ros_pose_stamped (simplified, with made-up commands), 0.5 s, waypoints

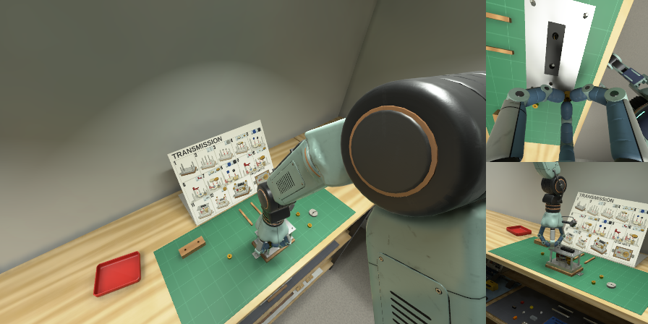R 371 81 89, 1 -2 -100, -98 -17 -1, 10, tips 0 -13 132, 12 6 133, -11 6 132. Base. Camera 57 201 725, 75 -8 -66, -11 -99 0
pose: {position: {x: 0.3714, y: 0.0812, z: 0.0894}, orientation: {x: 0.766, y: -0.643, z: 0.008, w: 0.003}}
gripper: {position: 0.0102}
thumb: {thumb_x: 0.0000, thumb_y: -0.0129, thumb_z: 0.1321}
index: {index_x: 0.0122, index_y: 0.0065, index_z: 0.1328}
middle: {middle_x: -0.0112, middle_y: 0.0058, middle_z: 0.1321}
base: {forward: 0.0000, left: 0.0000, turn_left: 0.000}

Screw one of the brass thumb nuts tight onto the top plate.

pose: {position: {x: 0.3719, y: 0.0805, z: 0.0886}, orientation: {x: 0.371, y: -0.929, z: 0.001, w: -0.003}}
gripper: {position: 0.0000}
thumb: {thumb_x: 0.0000, thumb_y: -0.0105, thumb_z: 0.1304}
index: {index_x: 0.0063, index_y: 0.0035, index_z: 0.1295}
middle: {middle_x: -0.0070, middle_y: 0.0039, middle_z: 0.1299}
base: {forward: 0.0000, left: 0.0001, turn_left: 0.000}
